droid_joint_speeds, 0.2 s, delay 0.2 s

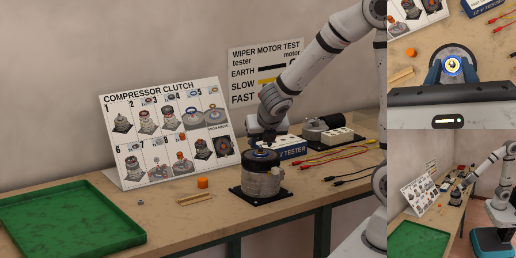R joints -1 2 136 -70 30 -74, 493 -97 160, 46 -46 -76, -71 -70 0, 38. Torso joints 412. Base. Camera -374 1388 781, 57 -76 -32, -81 -59 -3

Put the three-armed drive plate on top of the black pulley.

[0.30, 0.00, -0.31, 0.57, 0.14, -0.68, 0.66, 0.000, 0.000, 0.000, 0.00]
